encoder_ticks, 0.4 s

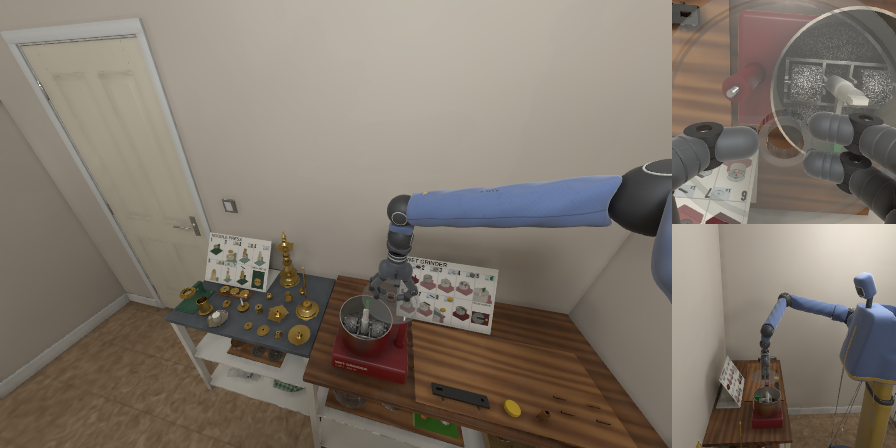R joints 102 15 -112 97 -71 9 75, 748 37 1124, -1 -1 -100, -12 99 -1, 32, tips 0 -29 158, 15 26 160, -15 25 160. Torso joints 919. Base. Camera 145 26 1760, 81 30 -50, 34 -94 0
3206,2213,776,3154,1244,2151,2904,32,0,-29,158,15,26,160,-15,25,160,919,0,0,2048

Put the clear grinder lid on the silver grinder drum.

3192,2130,751,3120,1285,2149,2957,17,0,-25,157,15,22,158,-15,21,158,919,0,0,2048
